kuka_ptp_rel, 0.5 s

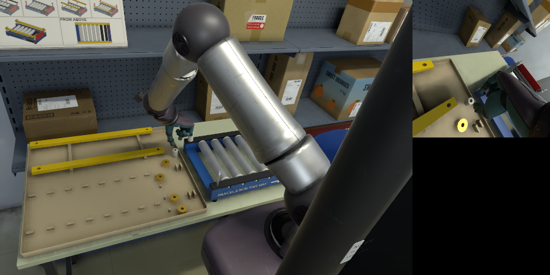R joints -30 55 -18 88 140 -39 -67, 606 59 82, 1 -3 -100, 49 -87 3, 14, tips 15 27 124, 15 67 125, 7 43 74, -10 40 66, -21 39 60. Torso joints 664. Base. Camera -157 358 710, 71 -38 -59, -39 -91 13

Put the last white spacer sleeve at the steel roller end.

PTP_REL {A1 -0.08, A2 5.02, A3 -0.01, A4 -1.52, A5 -1.20, A6 2.41, A7 3.53}
GRIP(13.9)
